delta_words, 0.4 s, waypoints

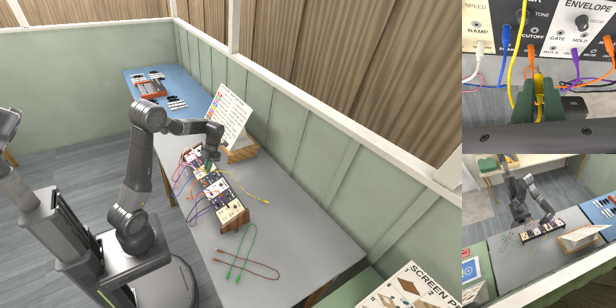R -104 840 851, -19 94 -30, 67 -10 -74, 10. Base. Camera 1012, 2 65 76, 100 -2 0

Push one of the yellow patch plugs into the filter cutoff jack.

R right 14 down 43 away 8 tipaway 0 close 10 B500500500
